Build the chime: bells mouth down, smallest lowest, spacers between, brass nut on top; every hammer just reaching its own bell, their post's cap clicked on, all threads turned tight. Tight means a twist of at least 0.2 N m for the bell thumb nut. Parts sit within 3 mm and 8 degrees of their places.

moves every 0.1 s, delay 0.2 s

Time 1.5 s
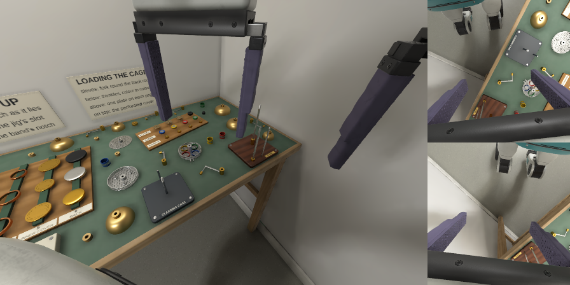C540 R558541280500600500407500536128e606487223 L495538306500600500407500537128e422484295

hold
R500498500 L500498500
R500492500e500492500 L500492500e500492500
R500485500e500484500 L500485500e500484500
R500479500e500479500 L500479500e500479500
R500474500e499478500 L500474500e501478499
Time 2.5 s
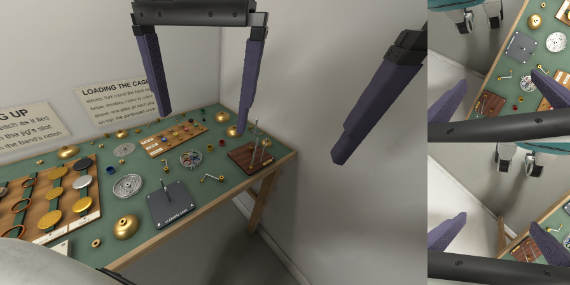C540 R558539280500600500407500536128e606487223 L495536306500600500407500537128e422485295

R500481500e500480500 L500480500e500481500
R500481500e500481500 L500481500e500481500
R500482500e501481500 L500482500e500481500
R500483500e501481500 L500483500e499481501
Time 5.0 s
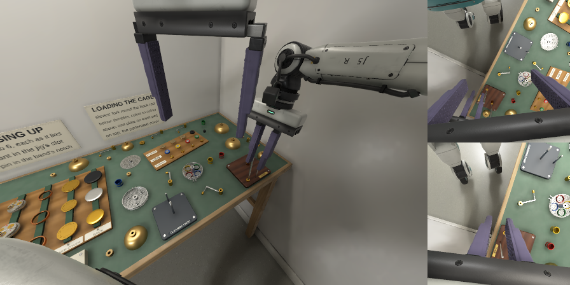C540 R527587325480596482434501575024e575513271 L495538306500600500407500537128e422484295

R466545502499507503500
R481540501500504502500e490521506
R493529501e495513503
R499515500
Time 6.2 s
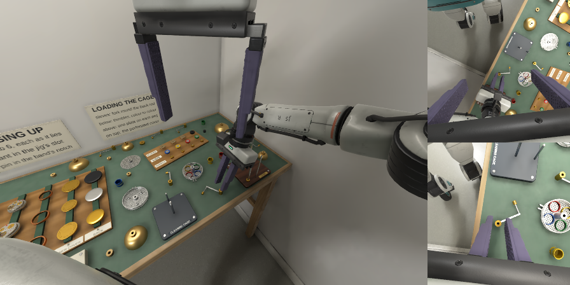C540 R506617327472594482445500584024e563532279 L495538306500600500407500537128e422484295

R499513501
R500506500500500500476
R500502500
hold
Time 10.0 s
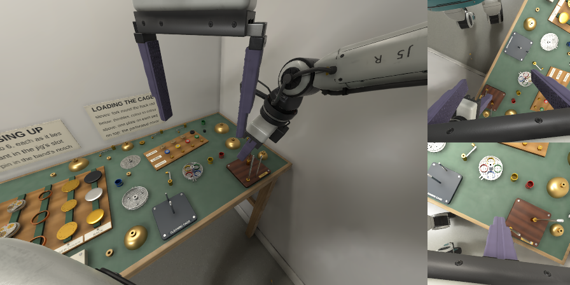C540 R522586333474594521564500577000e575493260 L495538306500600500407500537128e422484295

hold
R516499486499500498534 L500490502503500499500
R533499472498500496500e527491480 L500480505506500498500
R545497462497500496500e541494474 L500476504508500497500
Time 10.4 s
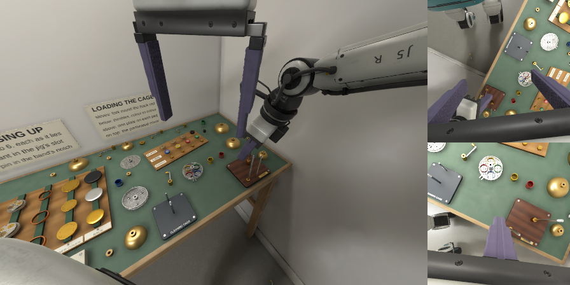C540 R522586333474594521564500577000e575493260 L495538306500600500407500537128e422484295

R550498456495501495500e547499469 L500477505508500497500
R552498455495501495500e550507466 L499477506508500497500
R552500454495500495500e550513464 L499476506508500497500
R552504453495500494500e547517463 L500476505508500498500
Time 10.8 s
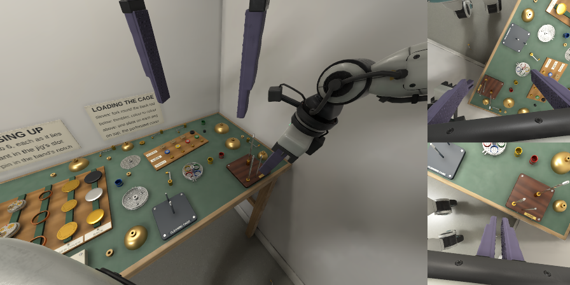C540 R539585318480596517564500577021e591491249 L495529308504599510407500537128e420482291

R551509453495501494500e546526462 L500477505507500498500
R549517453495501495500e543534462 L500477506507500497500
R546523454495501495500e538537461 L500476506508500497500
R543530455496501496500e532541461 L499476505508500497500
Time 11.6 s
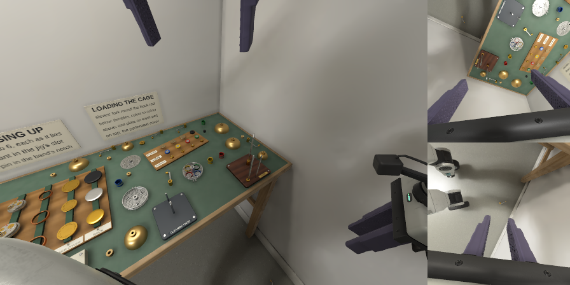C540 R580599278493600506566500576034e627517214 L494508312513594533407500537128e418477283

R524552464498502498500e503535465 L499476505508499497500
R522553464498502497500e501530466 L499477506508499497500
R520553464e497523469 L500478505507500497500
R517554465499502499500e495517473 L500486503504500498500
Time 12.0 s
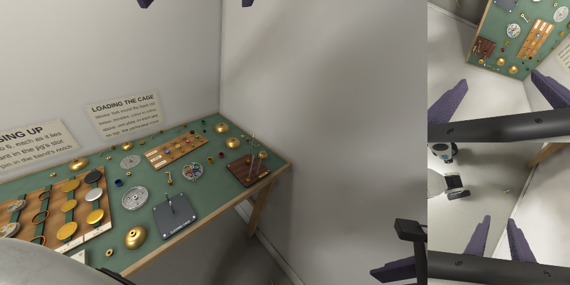C540 R592621262496600503568500573034e632535196 L494497315517589543407500536128e418475280

R515555466499502498500e495513481
R512556465499502498500e496510488
R509556465e497509495
R506557466499502499500e499512503
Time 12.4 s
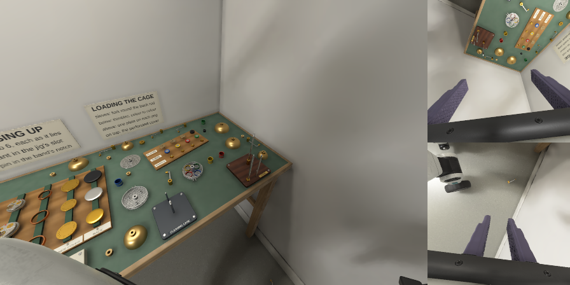C540 R600644246499600501570500572034e630543185 L494490316519585549407500536128e418474278

R503557466
R499558465500501500500
R497557466500502500500e498527514
R495557466e495534513
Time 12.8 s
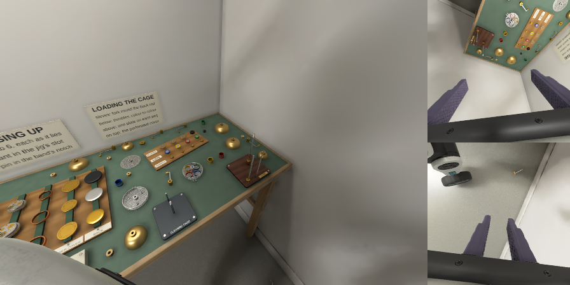C540 R603670231500600500572500570034e630549186 L494491316519585549407500536128e418474278

R493558466500501500500
R492558467500502500500
R492556468
R492551471e480541491
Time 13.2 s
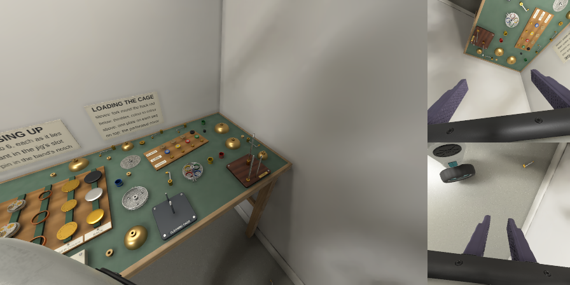C540 R601696216500600500573500568034e628563192 L494491316519585549407500536128e418474278

R493545475500501500500e476539478
R494542475e472536473
R495541475500501499500e469534477
R496534478e472528484
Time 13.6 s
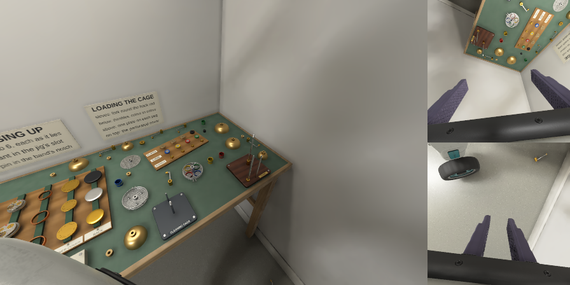C540 R597719204500600500574500567034e619581190 L494491316519585548407500536128e418474278

R498518488500501500500
hold
R500500500
hold
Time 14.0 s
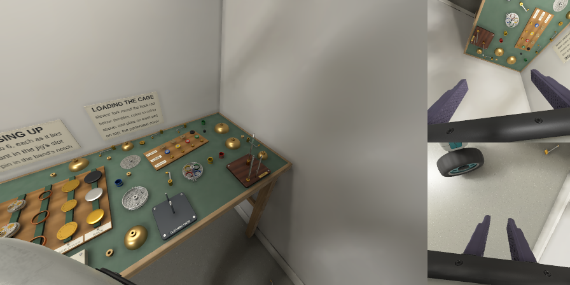C540 R595733196500600500575500566034e609592183 L494491316519585549407500536128e418474278

B503500500
B514500500
B528500500
B538500500
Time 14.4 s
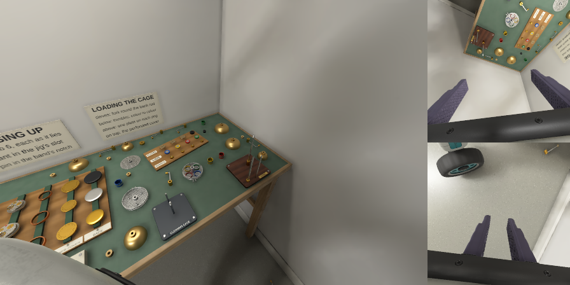C540 R595733196500600500575500566034e609593183 L494491316519585549407500536128e418474278

B536500500
B523500500
B508500502
B499500510
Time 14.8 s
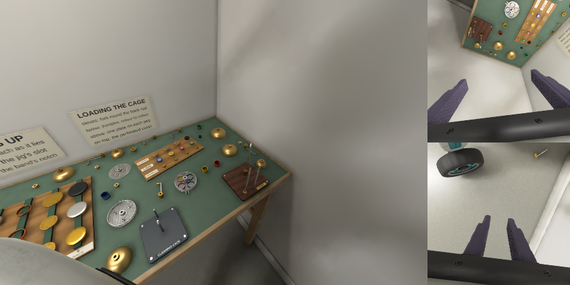C540 R595733195500600499575501566034e608592181 L494491316519586548407500536128e417474276

B497500522
B499500534
R500500501 B500500545
R500500501 L499500501 B500500555
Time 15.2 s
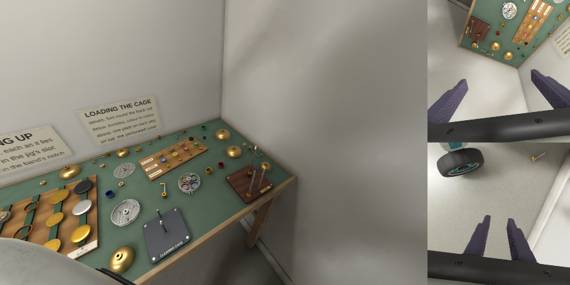C540 R595733196500600500575500566034e609592183 L494491316519585549407500536128e418474278

R500500501 B500500563
B501500569
R500500501500499500500 B501500573
L500500500 B500500575
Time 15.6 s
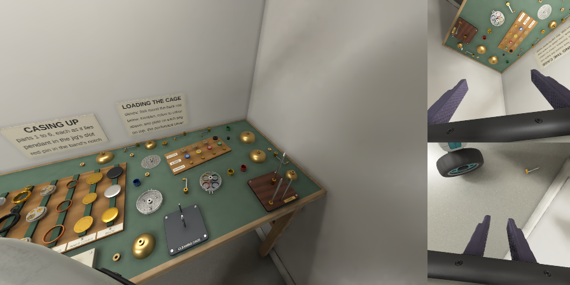C540 R595733196500600500575500566034e608592180 L494491316519585549407500536128e420474280

L499500499 B500500576
B500500575
B500500571
B500500566
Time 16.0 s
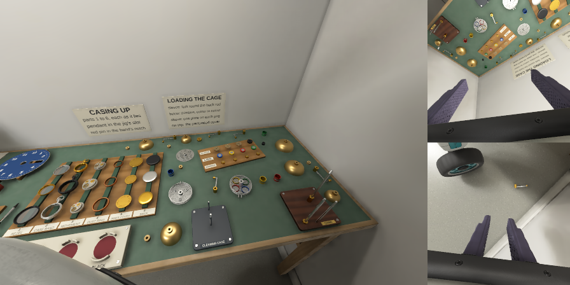C540 R595733196500600500575500566034e609593183 L493491316519585549407500536128e418474278

B500500559
R500500499 B500500549
L501500500 B500500539
B500500528
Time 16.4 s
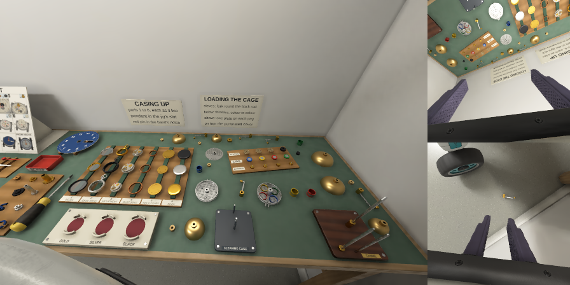C540 R595733196500600500575500566034e608592181 L493491316519585549407501536128e419474279

B500500516
R500500499500501500500 L501500500
hold
hold
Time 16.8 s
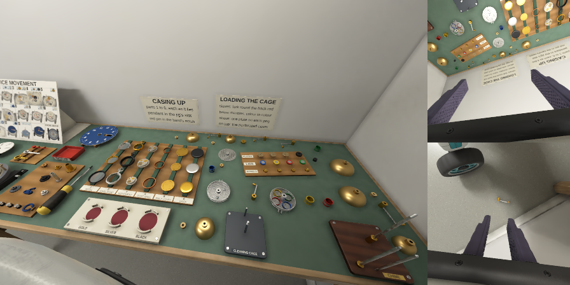C540 R595733196500600500575500566034e609592183 L494491316519585549407500536128e418474278

hold
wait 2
R500503500 L500503500
R500506500e500506500 L500506500e500506500
R500509500e501510499 L500509500e501511500
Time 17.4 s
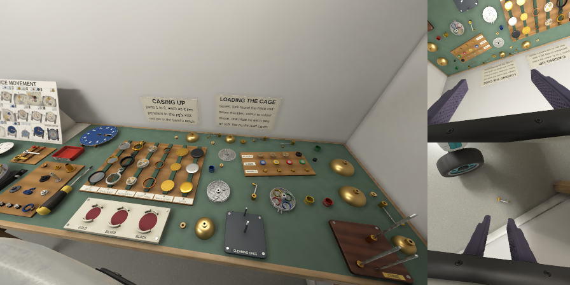C540 R595733196500600500575500566034e609592183 L494491316519585549407500536128e418474278

R501513500e501513499 L500513500e501514499
R500516500e501516500 L500516500e500516500
R499519500e500519500 L500519500e500519500
R500522500e499521501 L500522500e499521500
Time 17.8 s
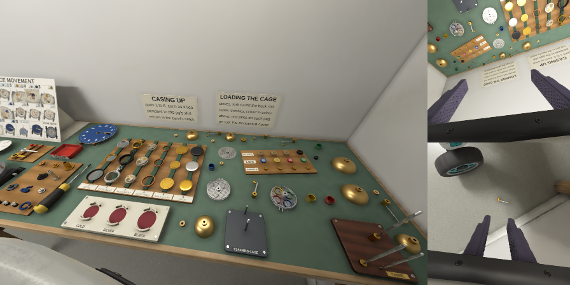C540 R595733195500600500575500566034e609593183 L494491316519585549407500536128e418474278

R500525500e497524502 L500525500e498522501
R500525500e497524502 L500524500e498522501
R500522500e499522501 L500523500e499521501
R500520501e500520500 L500521500e500520500
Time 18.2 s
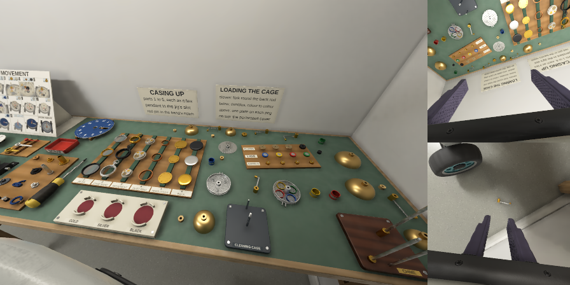C540 R595734196500600500575500566034e608593184 L494492316519585549407500536128e417474278

R500520500e500520500 L500519500e501520500
R500520500e500520500 L500519500e501520500
R500519500e501519499 L500519500e501520500
R500519500e501520499 L500520500e501520500
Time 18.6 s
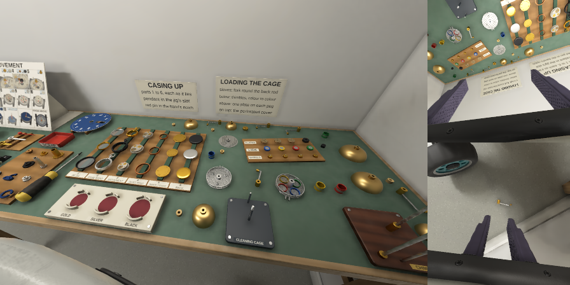C540 R595735195500600500575500566034e608594184 L494493316519585549407500536128e417474278

R500521500e500521500 L500521500e500521500
R500521500e500521500 L500521500e500521500
R500521500e500521500 L500521500e500521500
R500520500e500520500 L500520500e500520500
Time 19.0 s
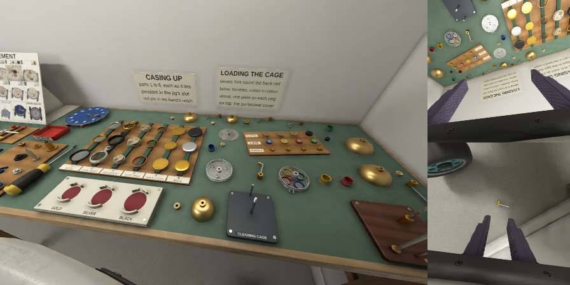C540 R595735196500600500575500566034e608595184 L494493316519585549407500536128e417476278

R500519500e500520500 L500519500e500520500
R500519500e500519500 L500519500e501520500
R500521500e499521500 L500521500e500520500
R500521500e499521500 L500521500e500520500
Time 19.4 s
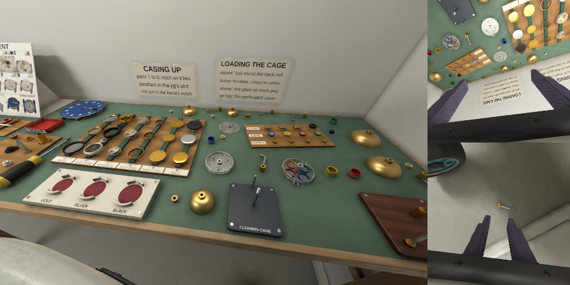C540 R595735196500600500575500566034e608594184 L494493316519585549407500536128e417474278

R500520500e500520500 L500520500e500520500
R500519500e501519500 L500519500e500520500
R500519500e501519500 L500519500e501520500
R500521500e500521500 L500521500e500520500
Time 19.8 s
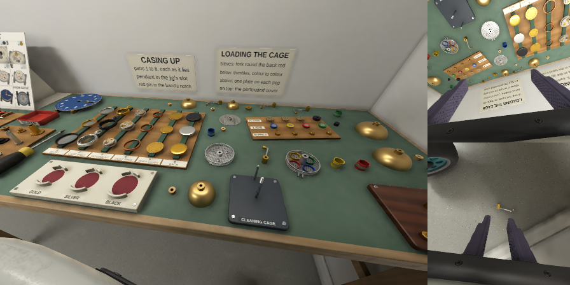C540 R595735196500600500575500566034e608594184 L494493316519585549407500536128e417475278

R500521500e500521500 L500521500e500520500
R499519500e501519499 L500519500e501520500
R500519500e501520499 L500519500e501520500
R500521500e500521500 L500521500e500521500
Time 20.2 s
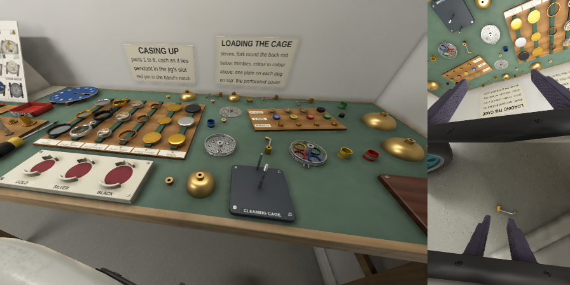C540 R595735196500600500575500566034e608594184 L494493316519585549407500536128e417475278

R500521500e500521500 L500522500e500521500
R500521500e500521500 L500521500e500521500
R500521500e500521500 L500521500e500521500
R500522500e499522500 L500521500e500521500
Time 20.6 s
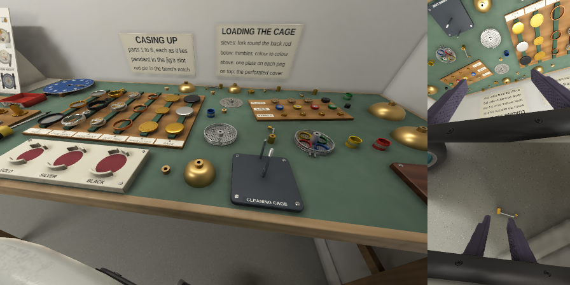C540 R595734196500600500575500566034e608594184 L494493316519585549407500536128e417474278

R500521500e500521500 L500521500e500521500
R500520500e501520500 L500520500e500520500
R500520500e500520500 L500520500e500520500
R500520500e500520500 L500520500e500520500
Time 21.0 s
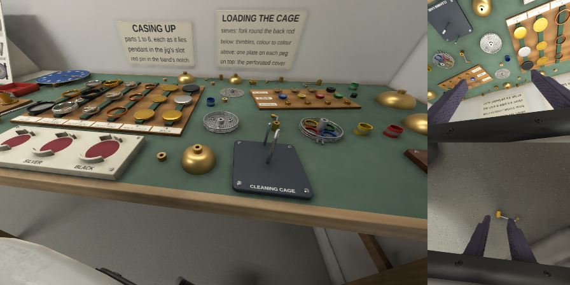C540 R595735196500600500575500566034e608594184 L494493316519585549407500536128e417474278

R500520500e500520500 L500520500e500520500
R500518500e501519499 L500518500e501519499
R500516500e503517498 L500516500e502519499
R500513500e504514498 L500513500e503517499
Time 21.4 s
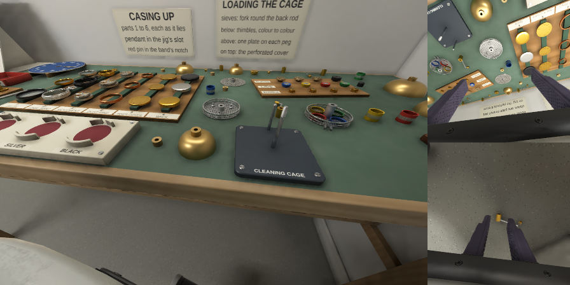C540 R595734196500600500575500566034e608595184 L494492316519585549407500536128e417475278

R500509500e502510499 L500509500e502512499
R501506499e500506500 L500506499e500506499
hold
hold
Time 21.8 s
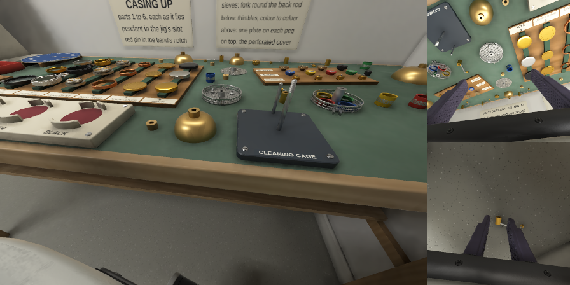C540 R595732196500600500575500566034e609592183 L494490316519585549407500536128e418474278

hold
hold
R501511499
R503521498500501500500e484517503
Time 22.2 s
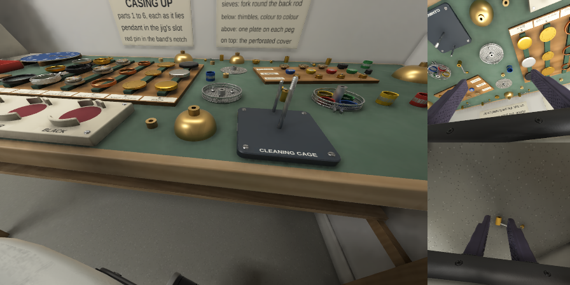C540 R595733195500600500575500566034e609592183 L494491316519585549407500536128e418474278

R503525498e479521505
R503525497500501500500
R502524499
R501521500
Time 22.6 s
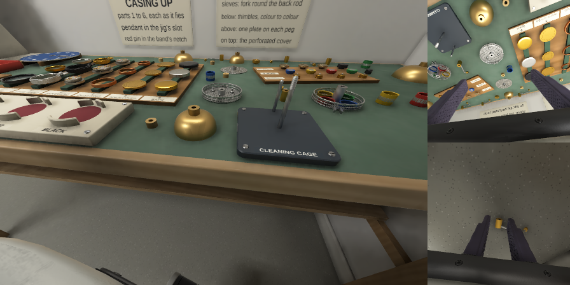C540 R596743194499600500576501565034e601601186 L494491316519585549407500536128e418474278

R501513501
R501506501
hold
hold
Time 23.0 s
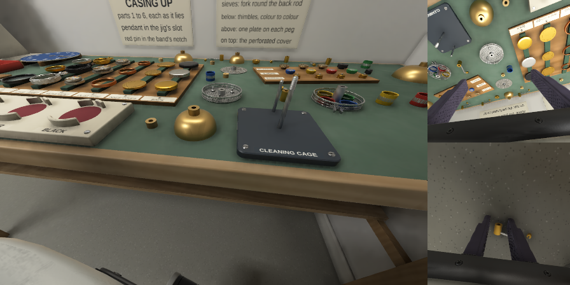C540 R597749194500600500576500565034e595606193 L494491316519585549407500536128e418474278

hold
R500500500500500500466
hold
hold
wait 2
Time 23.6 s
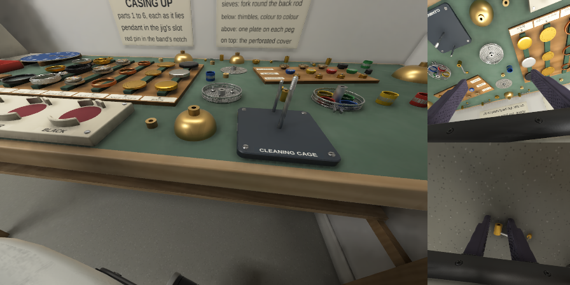C540 R597749194500600500576500565034e595606193 L494491316519585549407500536128e418474278

hold
R500498499
R499487498
R500475498
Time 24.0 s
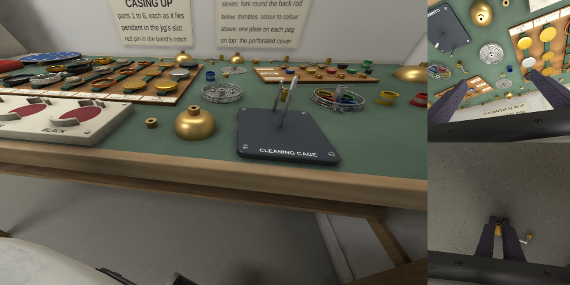C540 R597749194500600500576500565014e595606193 L494491316519585549407500536128e418474278

R502469502
R501470502
R500482501e509486484
R499494500e501496492
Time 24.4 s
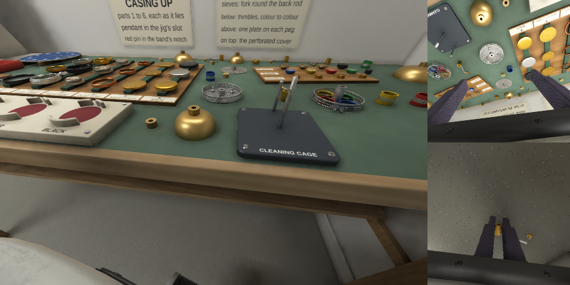C540 R597740194500600500576500565014e603598183 L494491316519585549407500536128e418474278

Re499500498
hold
hold
R500499500 L500498500
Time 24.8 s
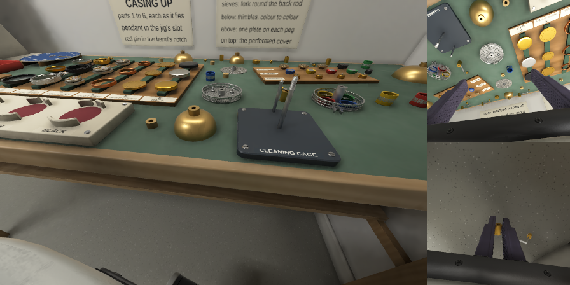C540 R597735194500600500576500565014e605595179 L494491316519585549407500536128e418474278

R500496500e500496500 L500495500e500496500
R500491500e500491501 L500491500e500491500
R500488500e499488501 L500488500e499487501
R500485500e499485500 L500486500e499485501
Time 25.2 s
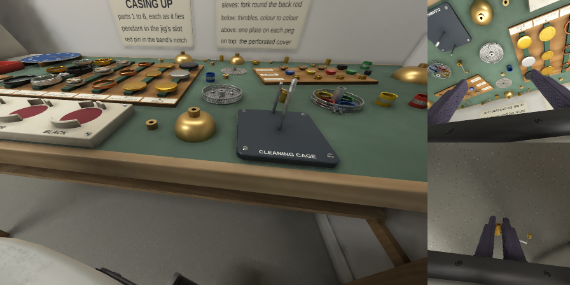C540 R597735194500600500576500565014e605595179 L494490316519585549407500536128e418474278

R500482500e499482500 L500483500e500482500
R500479500e501479500 L500479500e500480500
R500476500e502477499 L500476500e502478499
R500475500e503476497 L500475500e502478499
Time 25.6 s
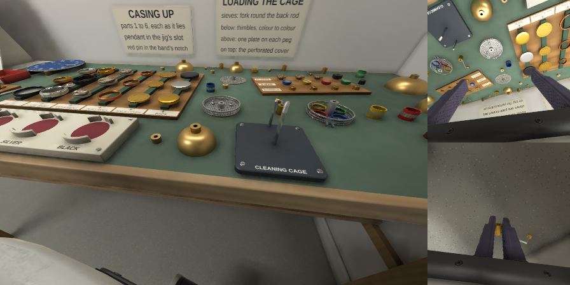C540 R597735194500600500576500565014e605596179 L494491316519585549407500536128e418475278

R500477500e502477498 L500476500e502479499
R500479500e500480499 L500479500e501480500
R500480500e500480500 L500481500e500480500
R500480499e500480500 L500481500e500480500
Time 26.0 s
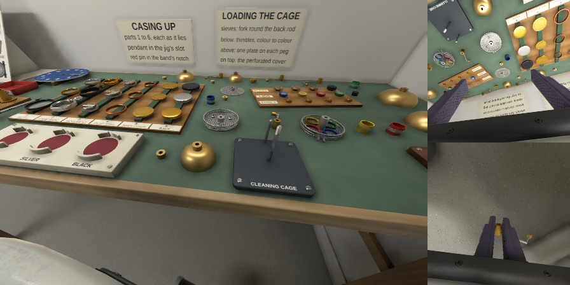C540 R597733195500600500576500565014e606594178 L494489316519585548407500536128e419474277

R500482500e499481501 L500481500e499480500
R499481500e499481501 L500480500e500480500
R499479500e500479500 L500479501e500480500
R500479500e500479500 L500480500e500480500
